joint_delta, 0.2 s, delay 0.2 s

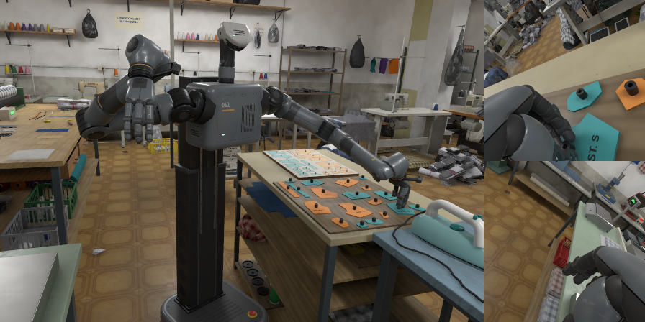R joints -37 69 73 139 77 -103 49, 331 -490 399, 0 0 -100, 82 -57 0, 96, tips 17 -13 122, 29 106 123, 6 107 125, -18 107 121. L joints 37 55 -49 72 37 -93 120, 588 503 30, -1 -1 -100, 15 -99 1, 6, tips 17 -36 123, 25 -59 125, 6 -57 124, -13 -40 66. Torso joints 710. Base. Camera 1131 -904 583, -70 65 -28, 67 74 4

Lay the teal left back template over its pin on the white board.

R500499500500500500500500 L495527526545511460503494t501494498i500505499m500502499r500500496 B500500500
